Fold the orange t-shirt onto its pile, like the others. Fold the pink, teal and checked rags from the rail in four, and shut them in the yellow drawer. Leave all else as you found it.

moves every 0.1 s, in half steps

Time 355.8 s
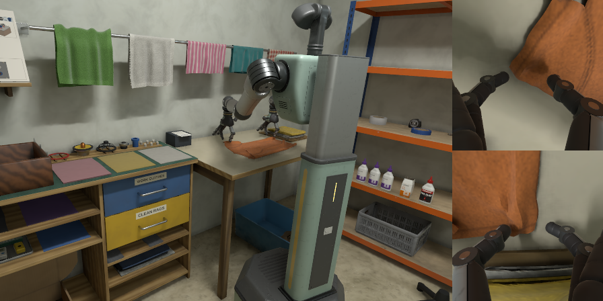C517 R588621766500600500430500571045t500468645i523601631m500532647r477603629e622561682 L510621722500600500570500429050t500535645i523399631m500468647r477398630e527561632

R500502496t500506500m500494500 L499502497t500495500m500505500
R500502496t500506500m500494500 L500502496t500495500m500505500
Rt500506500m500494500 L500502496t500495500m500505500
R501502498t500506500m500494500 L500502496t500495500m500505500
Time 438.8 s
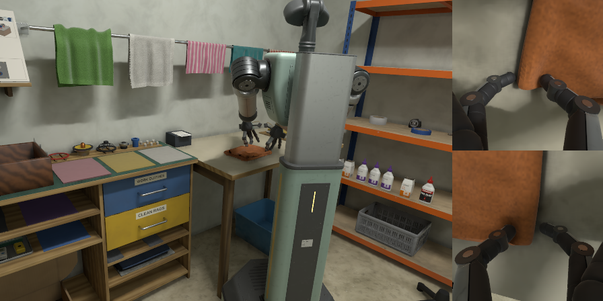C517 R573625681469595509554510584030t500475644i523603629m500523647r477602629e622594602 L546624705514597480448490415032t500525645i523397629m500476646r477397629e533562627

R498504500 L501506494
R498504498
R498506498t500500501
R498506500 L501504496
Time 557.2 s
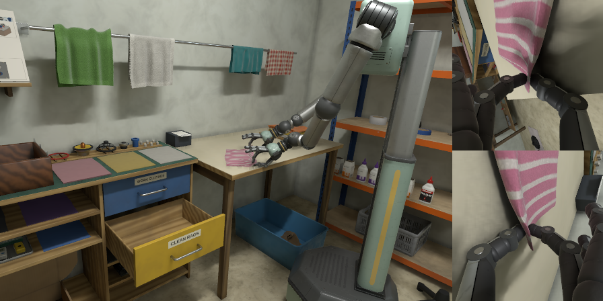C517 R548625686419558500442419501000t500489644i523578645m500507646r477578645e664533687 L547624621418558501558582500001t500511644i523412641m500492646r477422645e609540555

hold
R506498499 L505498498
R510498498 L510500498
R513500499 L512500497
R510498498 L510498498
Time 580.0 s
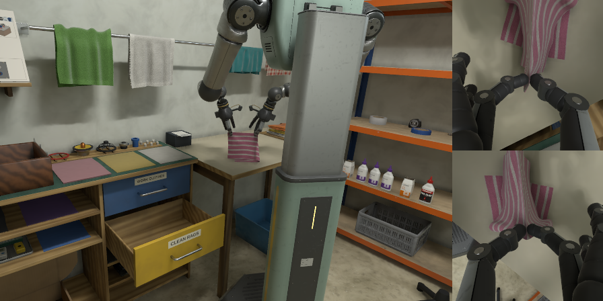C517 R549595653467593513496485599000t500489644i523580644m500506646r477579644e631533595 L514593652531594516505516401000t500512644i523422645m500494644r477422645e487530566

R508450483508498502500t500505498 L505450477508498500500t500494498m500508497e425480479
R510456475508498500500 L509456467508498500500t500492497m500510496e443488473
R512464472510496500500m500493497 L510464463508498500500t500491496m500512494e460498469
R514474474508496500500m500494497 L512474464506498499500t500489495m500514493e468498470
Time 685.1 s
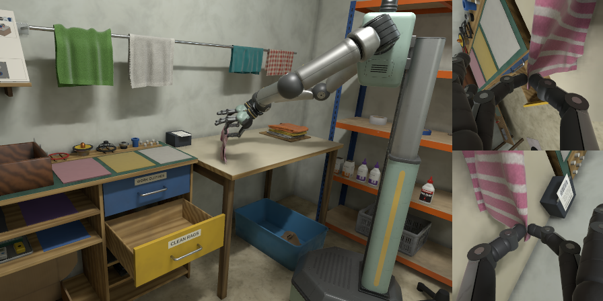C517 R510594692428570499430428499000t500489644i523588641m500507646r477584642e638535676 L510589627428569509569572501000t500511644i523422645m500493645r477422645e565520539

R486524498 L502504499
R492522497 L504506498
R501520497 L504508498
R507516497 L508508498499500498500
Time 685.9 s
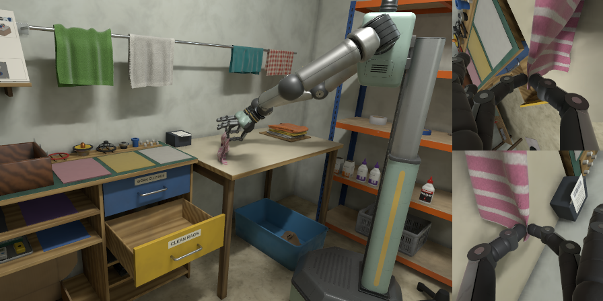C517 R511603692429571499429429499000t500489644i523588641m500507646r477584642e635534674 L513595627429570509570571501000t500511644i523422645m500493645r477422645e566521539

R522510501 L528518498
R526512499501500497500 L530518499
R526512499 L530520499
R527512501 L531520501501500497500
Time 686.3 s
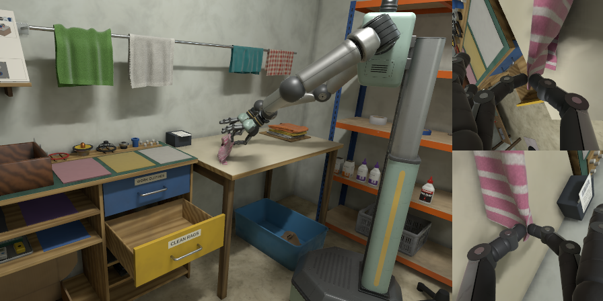C517 R516606692431572499428430499000t500489644i523588641m500507646r477584642e639537674 L519600627429570509570571501000t500511644i523422645m500493645r477422645e568523540

R527512501499500498500 L531520501
R524512500 L530520499
R523512498 L530520499
R524512500501500497500 L528520498
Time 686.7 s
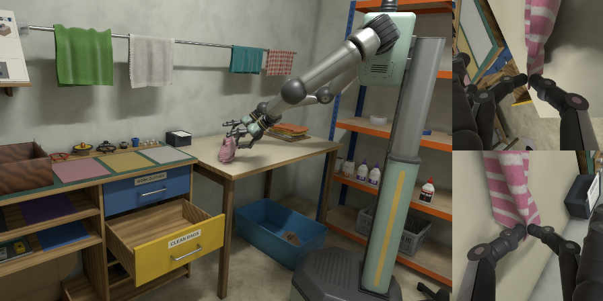C517 R521609692431573499427431499000t500489644i523588641m500507646r477584642e644539675 L526604628430571509571571501000t500511644i523422645m500493645r477422645e569525540

R522512501 L526518499
R520510500 L523518498499500498500e503502512
R522512499499500498500 L524516500e503502512
R522512499 L524516500
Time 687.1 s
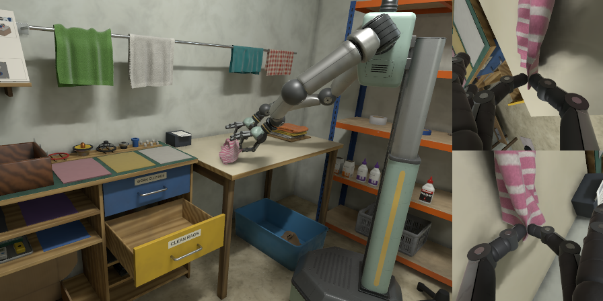C517 R525612692432574499426432499000t500489644i523588641m500507646r477584642e647541675 L530608628430571509571570501000t500511644i523422645m500493645r477422645e570526542

R519510498501500497500 L526518499
R519512498 L525516497
R520512500 L523516498501500497500
R520512500499500498500 L524516500
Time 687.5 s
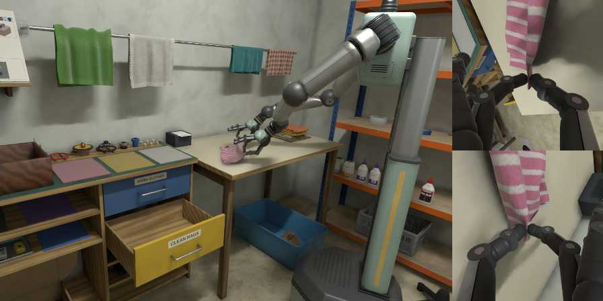C517 R529615692433575499425433499000t500489644i523588641m500507646r477584642e650543675 L536613628431572509572569501000t500511644i523422645m500493645r477422645e572528543

R520510500 L524516500
R519512498501500497500 L526518499
R519510498 L523516498499500498500
R517508499 L523514498
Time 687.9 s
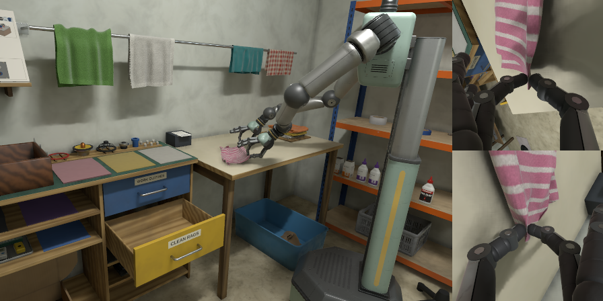C517 R533618692435576499424435499000t500489644i523588641m500507646r477584642e653544675 L540616628431572509573569501000t500511644i523422645m500493645r477422645e574529544

R517508499499500498500 L521512497
R514506498 L517510499
R510504498 L511506499
L506504499
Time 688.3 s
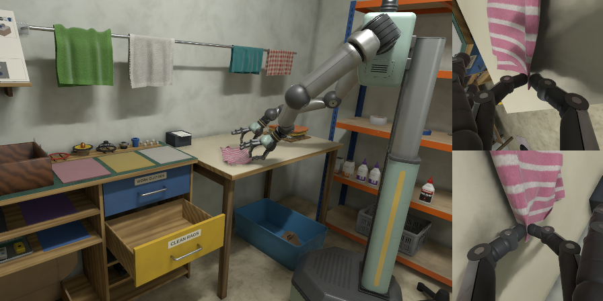C517 R536620692435576498424435499000t500489644i523588641m500507646r477584642e655545675 L544619628432573508573568501000t500511644i523422645m500493645r477422645e575530545

L504500498
R502498499
hold
R502494499 L499496498
R493482499 L492486497
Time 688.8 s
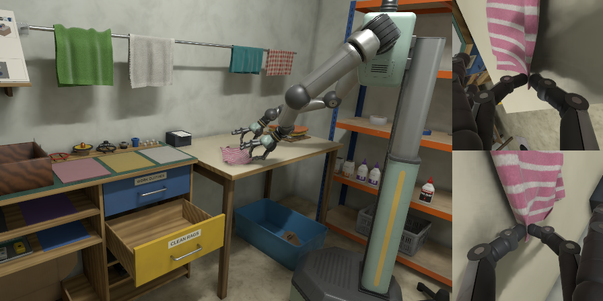C517 R536620692435576498424435499000t500489644i523588641m500507646r477584642e655545675 L544619628432573508573568501000t500511644i523422645m500493645r477422645e575531545

R484470499 L481472498
R475456498501500502500 L472458497
R474448496501500502500 L467452495
R477444497502500504500 L467450495
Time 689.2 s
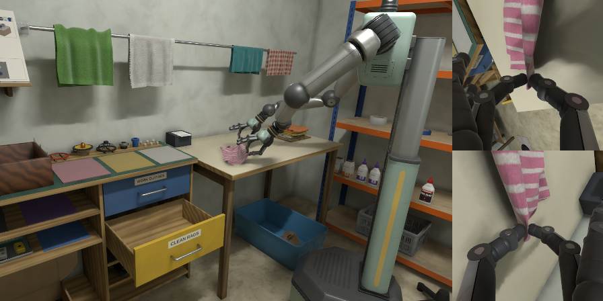C517 R531612692435576499424435499000t500489644i523588641m500507646r477584642e653544676 L538611627432573509573568501000t500511644i523422645m500493645r477422645e573529541

R482444499 L470450496
R487448501499500503500 L478452499e492492488
R491450500500500504500 L482454499502500499500e493492490
R496454500 L485458500
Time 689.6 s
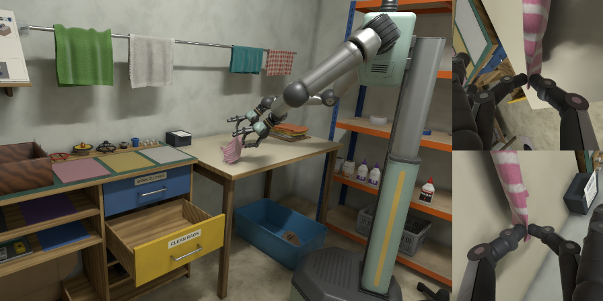C517 R527602692433574499426433499000t500489644i523588641m500507646r477584642e652543677 L533602627432573509573568501000t500511644i523422645m500493645r477422645e571527538

R498454501501500502500 L489460501500502500500
R503454501500502500500 L496462502500504500500
R509456500499506498500 L501462502500506500500
R518456501499508498500 L508462503499508498500
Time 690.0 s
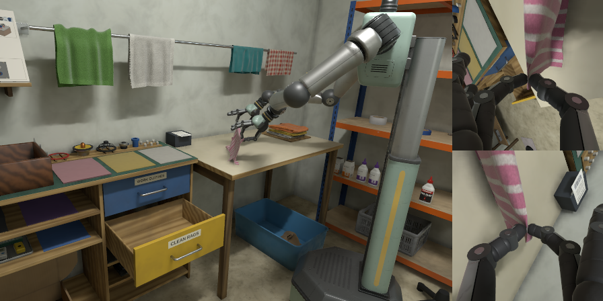C517 R527591693433574500426433501000t500489644i523588641m500507646r477584642e653543677 L531593628433573511573568499000t500511644i523422645m500493645r477422645e571527535

R525456502499508498500 L511460504499508498500
R534454506498508496500 L513460505501508497500
R540454506500508496500 L514460507501510497500
R545456508500508496500t500505498m500494497 L519464507501510497500
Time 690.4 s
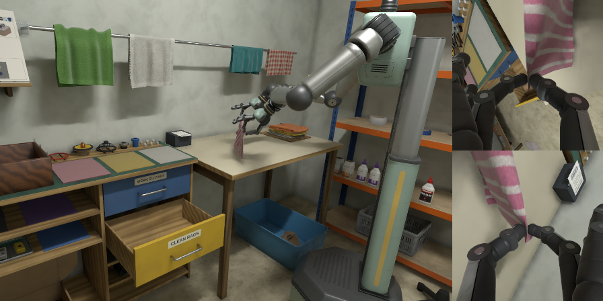C517 R534582694435576504425435506000t500489644i523588641m500507646r477584642e657545677 L533585629435574516575566494000t500511644i523422645m500493645r477422645e574530532

R549458506498508496500t500506498i500503498m500492497r500498501 L521466508500508500500
R553462506498508496500t500507497i500502498m500491496r500496502 L521468508500508500500
R553466506498508496500t500508497i500502499m500489495r500495503 L521470508501510497500
R553470506498508496500t500509496i500501499m500488494 L524472509501510497500
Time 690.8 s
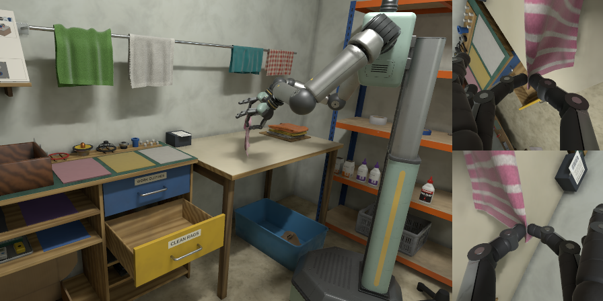C517 R545573695437577507424436511000t500489644i523587641m500506646r477581643e661548674 L538578631437575520575565489000t500511644i523422645m500493645r477422645e577534532

R554474504500508496500t500510496m500486494r500497502 L524478509499508498500
R552480503499508494500 L524484509499508498500
R552488503497508495500i500503498 L525488506502508499500
R549492502498508496500m500486493r500499500e506508484 L524492504502508499500
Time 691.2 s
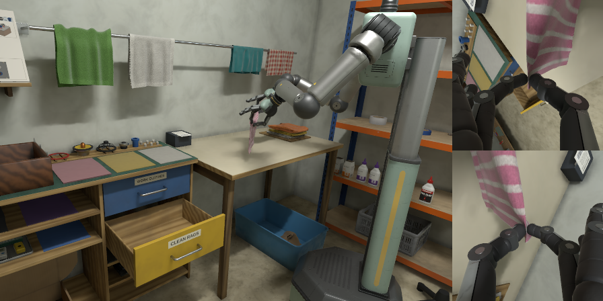C517 R556569696440579510423439516000t500489645i523585643m500506646r477578645e663550669 L543574633440576525575565485000t500511644i523422645m500493645r477422645e581537532

R549496497498506496500 L526498504499508498500
R555500495498506496500t500509496m500488494e512508488 L531498501499508498500
R556498492499508498500t500508497m500490495e541498536 L536498497499508498500
R559496489499508498500t500507497m500491496e572480595 L541498492499508498500e509508496
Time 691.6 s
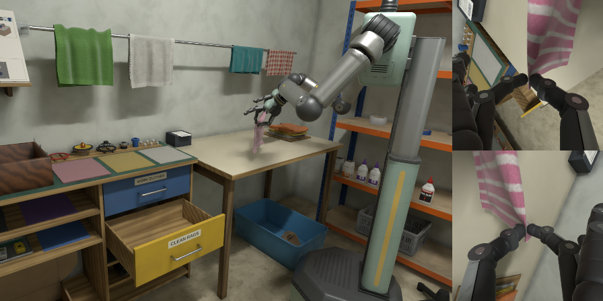C517 R567569696441580513423440521000t500489645i523586642m500506646r477578645e669552669 L549574633442577528575563480000t500511644i523422645m500493645r477422645e584540532

R564498486498506496500t500508497m500490495e580466606 L543500493500508500500e510506493
R569502484498506496500t500509496m500488494e576464588 L547500492500508500500e515510489
R568502480498506496500t500510496m500487494e567466568 L547500487499506498500e522516490
R564500477497506497500m500486493e562464558 L546500485499506498500
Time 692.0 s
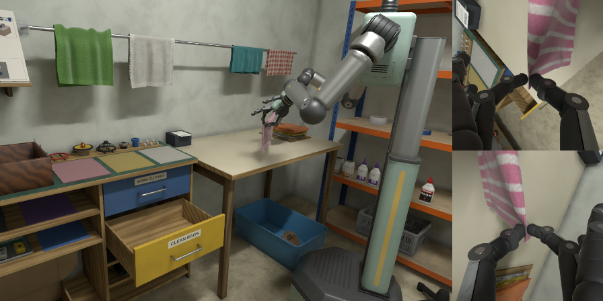C517 R580569693444581515423442525000t500489645i523586642m500506646r477578645e686545688 L557574632444577531574563476000t500511644i523422645m500493645r477422645e588542529

R566500476497506497500e560460554 L548500485499508498500
R564500477499506498500t500509496m500488494e557456553 L547500483499508498500
R562500478499506498500t500505498m500493497e552450551 L547500483499506498500
R558502478498506496500i500504497m500494498r500502499e546448552 L545502484499506498500
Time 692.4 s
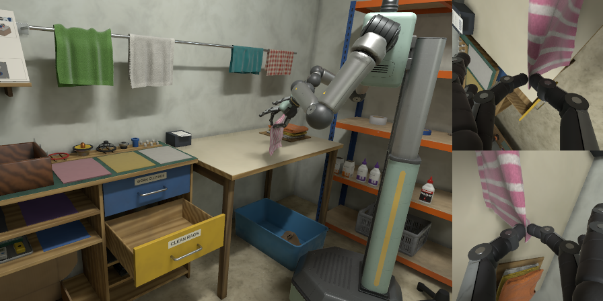C517 R596570688446583517423444530000t500489645i523586642m500506646r477578645e699535699 L569574629447578533573562471000t500511644i523422645m500493645r477422645e593545526

R554502479498506496500i500505497r500504498e535444548 L543502484499508498500
R548504480498506496500t500505498r500505498e529450539 L537502485500508500500
R542504481497506499500i500505496e523454531 L533504485500506500500
R535502484497506499500i500504497r500503499e513462527 L527504487499506498500
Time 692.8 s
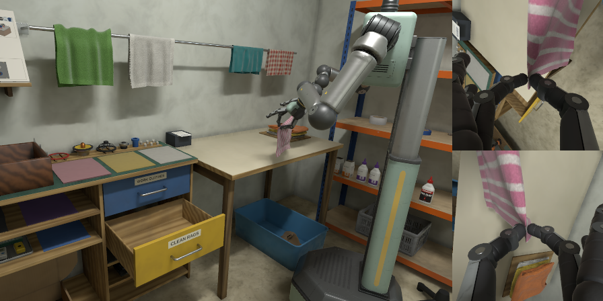C517 R606571684449584518424446535000t500489645i523589640m500507646r477582643e706524708 L577575626449578536572562467000t500511644i523422645m500493645r477422645e594545523

R531504486498506496500e502470523 L524504489499508498500
R522504490498506496500e491480515 L516502492501508497500
R510508493498506496500e485490511 L507506492499506498500
R499524498497504495500e490496507 L499518498497504495500
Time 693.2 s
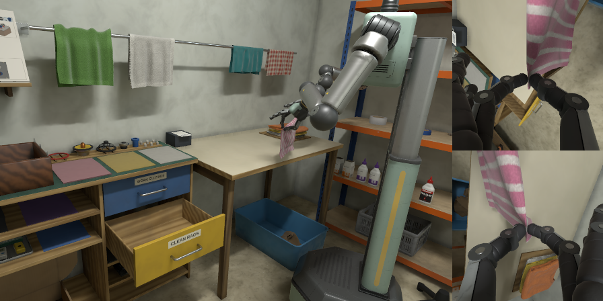C517 R611572682452585520424448539000t500489645i523588641m500507646r477584642e705519712 L581576625452579538571560463000t500511644i523422645m500493645r477422645e594545520

R491538504497502495500e497504499 L490530502497502493500
R487546506497500493500e498516490 L485534505497500493500
R484546508494500492500 L481532507497500493500
R478540510494500492500 L478530510497500493500
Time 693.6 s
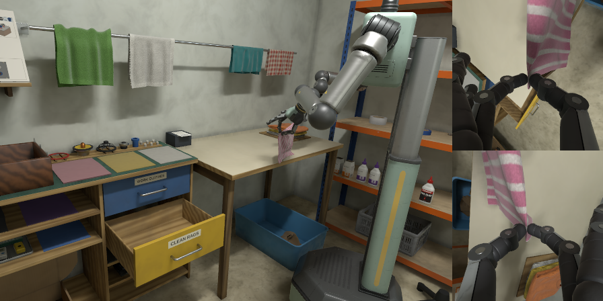C517 R609582684457588518422453541000t500489645i523588641m500507646r477584642e704522710 L578583626457583536574555461000t500511644i523422645m500493645r477422645e593544521

R472538511497500493500 L475530512496500491500
R469534514497500493500 L471526513496500491500
R467532515497500493500 L467524515497500493500
R464530517497500493500 L464522517497500493500e484494527
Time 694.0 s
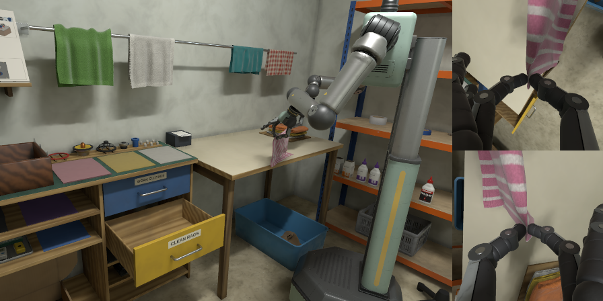C517 R602590687462591515419459543000t500489645i523588641m500507646r477584642e698527708 L571590630462586533577549459000t500511644i523422645m500493645r477422645e593545526

R462530518496500491500 L460522518497500493500
R460528518494500492500 L460522518497500493500
R460528518495500494500 L460522518496500491500
R462530518497500493500 L463520519496500491500
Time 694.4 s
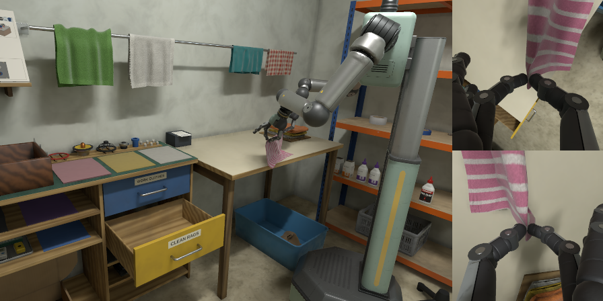C517 R594596691467594512417465544000t500489645i523588641m500507646r477584642e688530705 L564595634467589531579544458000t500511644i523422645m500493645r477422645e591544533

R464530519497500493500 L464520519497500493500
R464530519497500493500 L464520517497500493500
R465530516497500493500 L464520517497500493500
R465532514497500493500 L465520516497500493500
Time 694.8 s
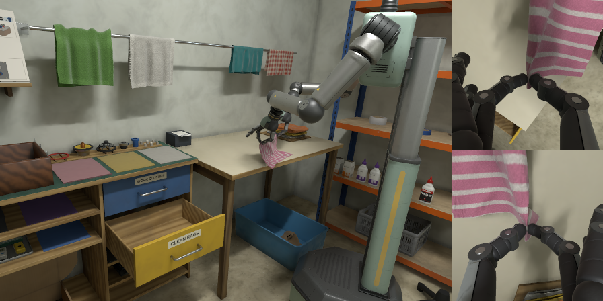C517 R586604696473596509415472545000t500489645i523588641m500507646r477584642e678532703 L555600638473592528582537456000t500511644i523422645m500493645r477422645e588542541

R467534515497500493500 L468522517497500493500e477480532
R469534514497500493500 L467522515497500493500
R467532515497500493500t500506498m500492497r500499500 L467520515497500495500
R465532516497500493500m500493497 L467520515497498495500
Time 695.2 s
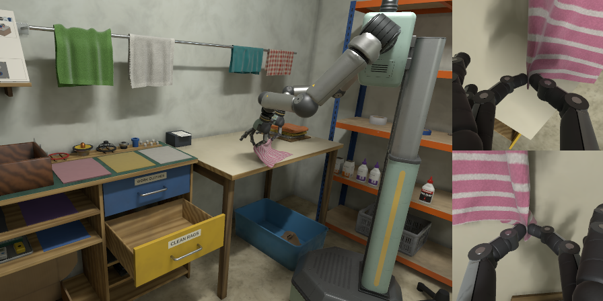C517 R579612700478597506414478545000t500489645i523588641m500507646r477584642e667533700 L548605642478594525584531455000t500511644i523422645m500493645r477422645e584538548

R465532516495500494500t500505498m500494497e444500479 L468520517497500493500
R465530514495500494500t500506498m500493497 L464518518497500493500
R465528514497500493500t500505498 L464516519497500493500
R465524516497500495500t500506498 L466514518497500493500
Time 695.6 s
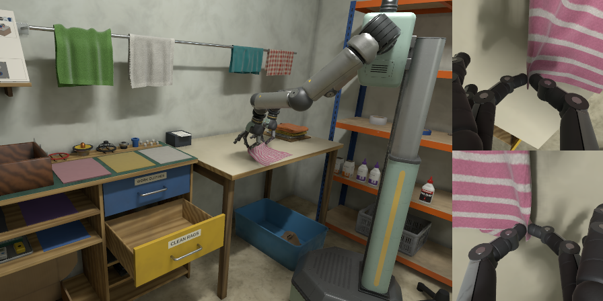C517 R570620704485599502412485546000t500489645i523588641m500507646r477583643e654531696 L540610647484596522586525454000t500511644i523422645m500493645r477422645e581533559

R471520513497500495500t500507497i500503498m500491496r500499501 L469512514497500493500
R476514511497500495500t500506498i500502499m500493497r500498501 L475508512
R483508506498500496500t500507497m500491496r500497501 L484506508498500496500
R490500502t500505498m500493497r500499500 L492502502
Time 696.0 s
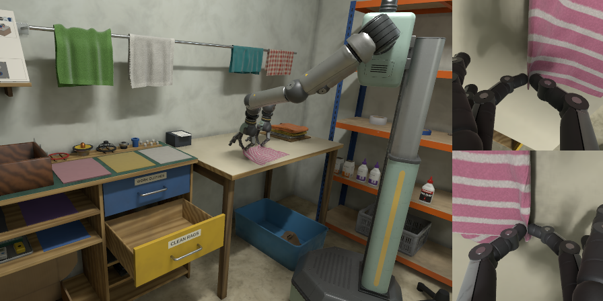C517 R564624708489599500412490546000t500490645i523589640m500507646r477581644e642527692 L534613650489597520587519454000t500511644i523422645m500493645r477422645e579526569

Ri500502499r500502499
hold
Ri500502499r500503499
R503498497
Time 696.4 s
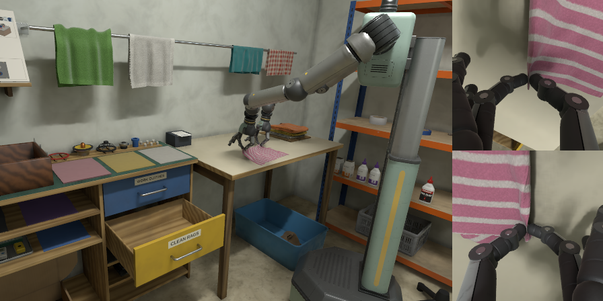C517 R564624708489599500412490546000t500489645i523591639m500507646r477584642e642527692 L533613651489597520587519454000t500511644i523422645m500493645r477422645e579525569

hold
hold
R502498495
hold
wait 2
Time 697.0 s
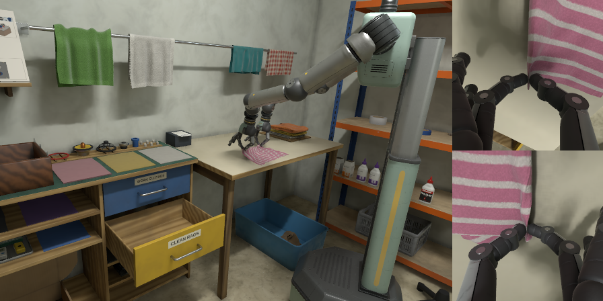C517 R564624707489599500412490546000t500489645i523592638m500507646r477584642e642527692 L533613651489597520587519454000t500511644i523422645m500493645r477422645e579525569

R499496498t500504498i500501499m500494498r500502499
R496496500t500502499i500505496m500498499r500509494
R492496502t500497500i500508494m500505500r500513491
R494496501t500499500i500509493m500503501r500514490
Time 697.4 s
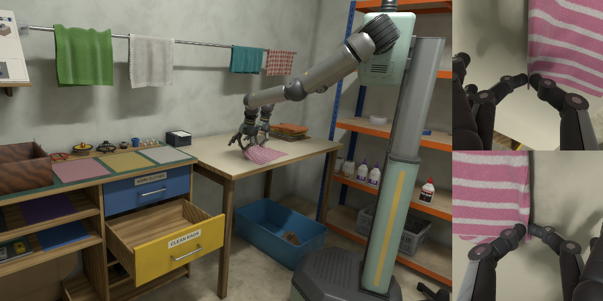C517 R562624708489599500412490546003t500488645i523598634m500509646r477594636e640526691 L533613651489597520587519454000t500511644i523422645m500493645r477422645e579525569

R494494501t500495500i500507494m500507501r500511491
R494492501t500498500m500502500
R494492501t500496500m500505500
R496494500t500493500m500506500r500502499
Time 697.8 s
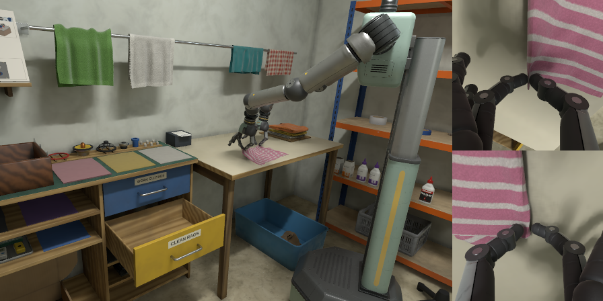C517 R561624709489599500412490546009t500486645i523601630m500513647r477602629e638524690 L533613651489597520587519454000t500511644i523422645m500493645r477422645e579525569

Rm500507500r500500501
R502496499r500500501
R504496498
hold
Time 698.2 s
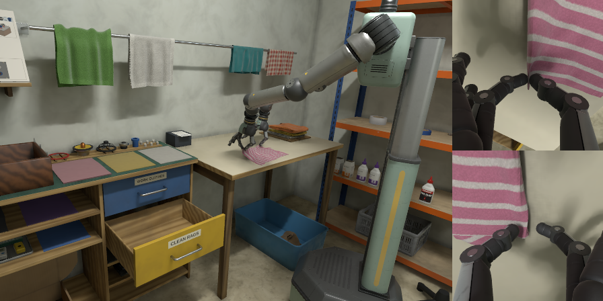C517 R560623709489599500412490546022t500480645i523601630m500519647r477601630e637524690 L533613651489597520587519454000t500511644i523422645m500493645r477422645e579525569

R504494498r500501499
R504486498499502498500r500502498
R503476497498504496500
R501470497497506495500
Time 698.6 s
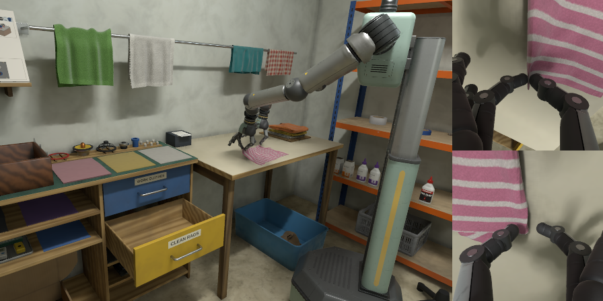C517 R560621709490599500413491548022t500479645i523601630m500519647r477601631e637523691 L533613651489597520587519454000t500511644i523422645m500493645r477422645e579525569

R503470497497506493500
R504480494497506495500
R507490490497506495500
R516498486497506495500
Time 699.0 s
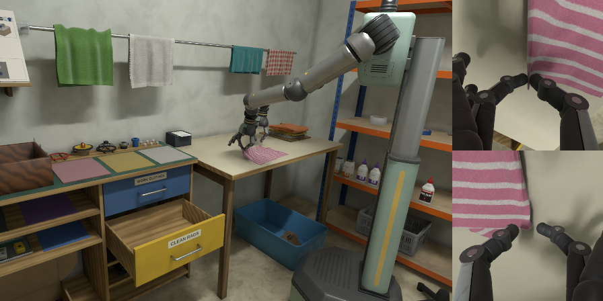C517 R561617708495600498415497553022t500479645i523601630m500519647r477601631e634521691 L533613651489597520587519454000t500511644i523422645m500493645r477422645e579525569

R521500484497506497500
R528504480498506496500
R528504480498506496500
R525506482
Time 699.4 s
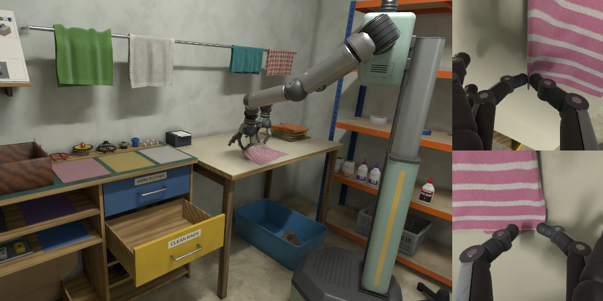C517 R566619705497600496417500556022t500479645i523601630m500519647r477601631e638524691 L533613651489597520587519454000t500511644i523422645m500493645r477422645e579525569

R519506485499502498500
R512502488
R506498493500502500500
hold
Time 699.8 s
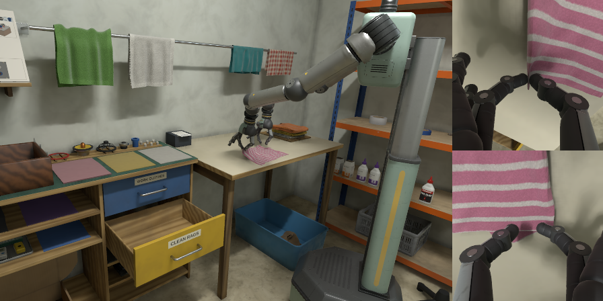C517 R568620703498600496418500557022t500479645i523601630m500519647r477601631e640526691 L533613651489597520587519454000t500511644i523422645m500493645r477422645e579525569

hold
R502504499
R500512500
R499516498499502498500
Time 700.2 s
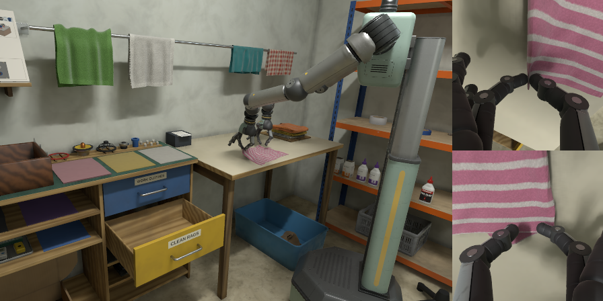C517 R568621703498600496418500557022t500479645i523601630m500519647r477601631e640526691 L533613651489597520587519454000t500511644i523422645m500493645r477422645e579525569

R498516496
R499516498
R501514497498500501500
R503508497
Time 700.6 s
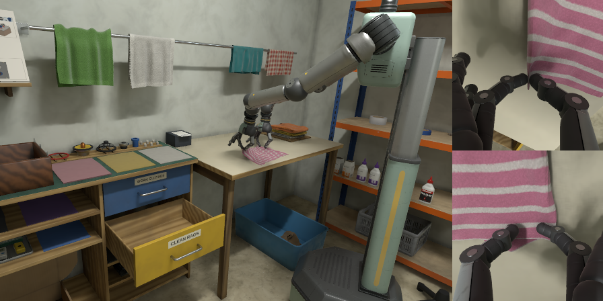C517 R567625704498600495419502558022t500479645i523601630m500519647r477601631e637525689 L533613651489597520587519454000t500511644i523422645m500493645r477422645e579525569

hold
hold
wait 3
R501494497
hold
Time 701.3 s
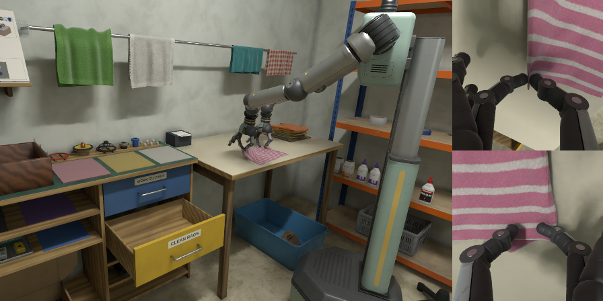C517 R567626704498600495419502558022t500479645i523601630m500519647r477601631e637525689 L533613651489597520587519454000t500511644i523422645m500493645r477422645e579525569

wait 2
R503498497
R503500497
hold
R503500497
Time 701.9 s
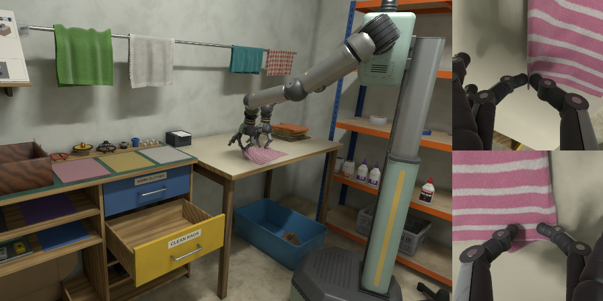C517 R567626704498600495419502558022t500479645i523601630m500519647r477601631e636525688 L533613651489597520587519454000t500511644i523422645m500493645r477422645e579525569

R502500499
R504502498
R503500497
R503500497
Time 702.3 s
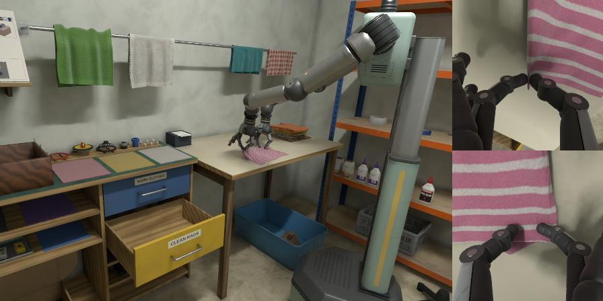C517 R567627704498600495419502558022t500479645i523601630m500519647r477601631e636525688 L533613651489597520587519454000t500511644i523422645m500493645r477422645e579525569

R503500497
R503502497
hold
hold
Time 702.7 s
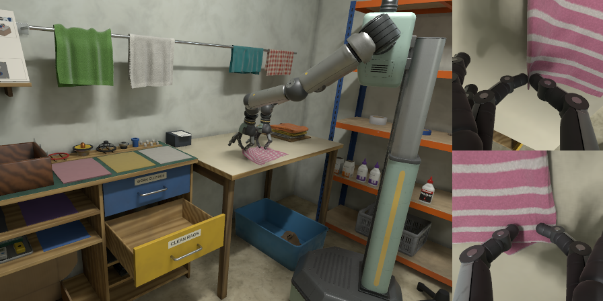C517 R567627704498600495419501558022t500479645i523601630m500519646r477601631e636525688 L533613651489597520587519454000t500511644i523422645m500493645r477422645e579525569

Rt500502500m500500501r500502498
Rt500503499i500501499m500497500
Rt500507498i500499501m500491498r500499500
Rt500511496i500495504m500485495r500496503
Rt500511497i500493506m500486495r500494505
R503500497t500509497i500493506m500490496r500495504
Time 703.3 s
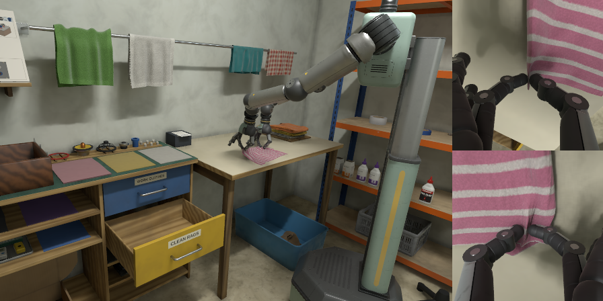C517 R567628704498600495419502558001t500488643i523597634m500506642r477594636e635525688 L533613651489597520587519454000t500511644i523422645m500493645r477422645e579525570

Rt500505499i500494505m500496499r500496503
R503498497t500502500i500494504m500499501
R503500497t500501501i500497502m500501502
Rt500500501i500500499m500502502r500501499
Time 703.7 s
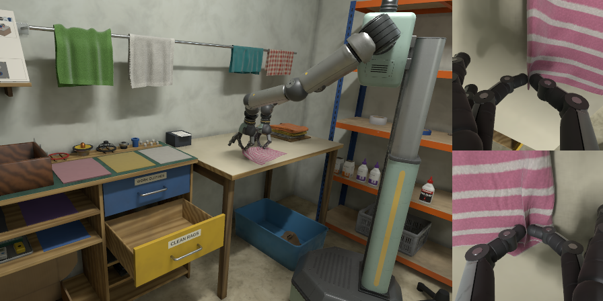C517 R567628704498600495419502558001t500489643i523590639m500507644r477590639e635525687 L533613650489597520587519454000t500511644i523422645m500493645r477422645e579525569

Ri500501499m500502501r500502498
Rt500499501i500504497m500503501r500504497
R503500497t500498502i500513490m500504503r500513489
Rt500500501i500510492m500499500r500513490
